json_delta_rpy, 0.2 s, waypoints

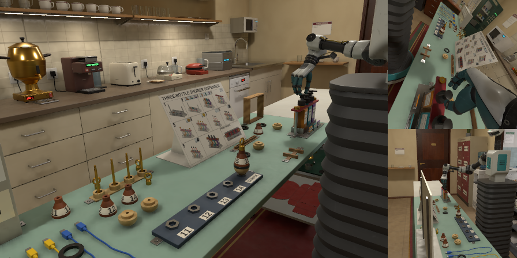R 409 -510 208, 0 0 -100, 36 93 0, 34, tips 15 22 125, 23 71 126, 7 71 126, -10 40 65, -22 40 57. Base. Camera -51 891 459, 61 -74 -29, -78 -63 -3

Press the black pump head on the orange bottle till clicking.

{"arm": {"position": {"x": 2.3, "y": 6.3, "z": 7.1}, "grip": 0.36, "thumb": {"thumb_x": 0.1, "thumb_y": 0.1, "thumb_z": 0.0}, "index": {"index_x": -0.1, "index_y": -0.1, "index_z": 0.0}, "middle": {"middle_x": 0.0, "middle_y": 0.6, "middle_z": 0.0}, "ring": {"ring_x": 0.0, "ring_y": -0.1, "ring_z": 0.2}, "little": {"little_x": 0.2, "little_y": 0.0, "little_z": 1.4}}}
